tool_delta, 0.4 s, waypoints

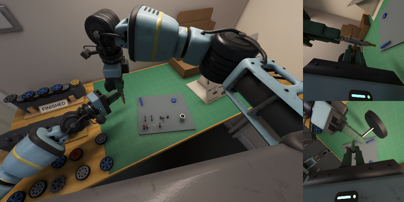R -122 316 329, -1 100 -1, -8 0 100, 13. L -140 367 354, 70 0 72, 0 100 0, 13. Base. Head -11 50. Camera 1343, 0 77 64, 100 0 0

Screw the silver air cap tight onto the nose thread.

R500500501501500459515 L501497500501500501487 B500500500 E500500
